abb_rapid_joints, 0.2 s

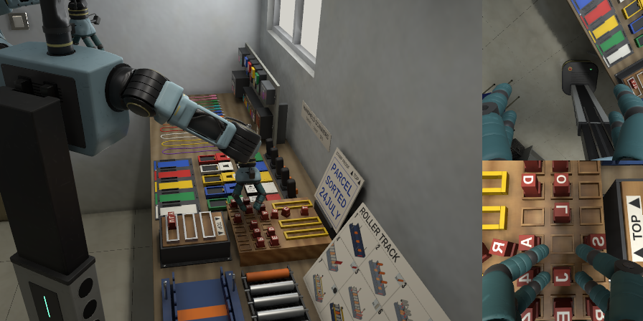R joints 38 49 -65 76 -123 94 81, 378 -389 36, -38 -26 -89, -58 82 0, 29, tips 19 -23 131, 19 23 131, -19 23 131, -19 -23 131. L joints 139 61 -109 123 -58 98 -29, 352 213 464, 0 0 -100, 0 -100 0, 112, tips 19 66 131, 19 -66 131, -19 -66 131, -19 66 131. Torso joints 888. Base. Camera -768 -871 911, 79 36 -49, 42 -91 2
T_ROB_R: MoveAbsJ [37.5,49.0,-64.6,76.0,-122.9,93.6,81.0], vmax, fine, tool0;
T_ROB_R: g_MoveTo 29.5;
T_ROB_R: Set_thumb [18.6,-23.0,130.9];
T_ROB_R: Set_index [18.6,22.7,131.0];
T_ROB_R: Set_middle [-18.6,22.6,130.8];
T_ROB_R: Set_ring [-18.6,-23.0,130.9];
T_ROB_L: MoveAbsJ [138.6,60.7,-109.1,122.9,-57.9,97.9,-29.4], vmax, fine, tool0;
T_ROB_L: g_MoveTo 111.7;
T_ROB_L: Set_thumb [18.6,66.1,131.0];
T_ROB_L: Set_index [18.6,-66.1,131.0];
T_ROB_L: Set_middle [-18.6,-66.1,131.0];
T_ROB_L: Set_ring [-18.6,66.1,131.0];
Set_torso [888.2];
Set_base [0.0,0.0,0.0];

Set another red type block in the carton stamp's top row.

T_ROB_R: g_MoveTo 19.7;
T_ROB_R: Set_thumb [18.6,-18.0,130.9];
T_ROB_R: Set_index [18.6,17.7,131.0];
T_ROB_R: Set_middle [-18.6,18.6,130.8];
T_ROB_R: Set_ring [-18.6,-18.0,130.9];
